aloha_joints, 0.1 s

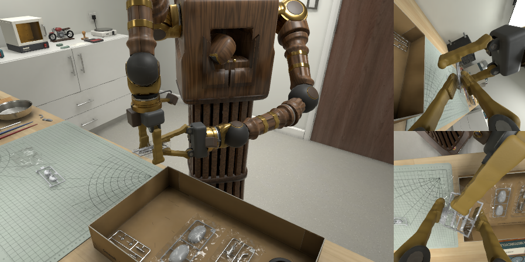R joints 137 6 -3 107 -3 -28 61, 452 -286 149, 1 0 -100, 90 43 1, 60. L joints 48 0 105 72 -40 -17 -15, 441 -264 154, 11 -99 0, -18 -2 98, 5. Torso joints 489. Camera 1052 -270 538, -86 15 -49, 17 99 0
[0.843, -0.004, 1.834, 1.250, -0.695, -0.297, -0.269, 0.05, 2.388, 0.102, -0.061, 1.875, -0.061, -0.481, 1.069, 0.60, 0.489]

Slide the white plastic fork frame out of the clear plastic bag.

[0.844, -0.005, 1.835, 1.250, -0.696, -0.293, -0.270, 0.03, 2.393, 0.101, -0.061, 1.884, -0.060, -0.481, 1.071, 0.59, 0.489]
